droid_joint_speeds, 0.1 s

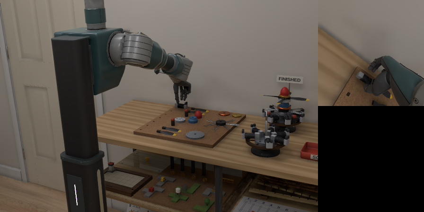R joints 67 3 -78 41 39 -53 49, 740 29 65, -1 -1 -100, 100 1 -1, 45, tips 15 16 125, 24 77 126, 6 77 125, -10 40 66, -21 39 60. Torso joints 778. Base. Camera -1105 -952 695, 82 49 -30, 50 -86 -5

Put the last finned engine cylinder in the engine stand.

[-0.01, -0.03, 0.00, -0.04, 0.00, 0.02, 0.00, 0.53, 0.000, 0.000, 0.000, 0.000, 0.000, 0.000, 0.000, 0.000, 0.000, 0.000, 0.000, 0.000, 0.000, 0.000, 0.000, 0.000, 0.000, 0.000, 0.00]
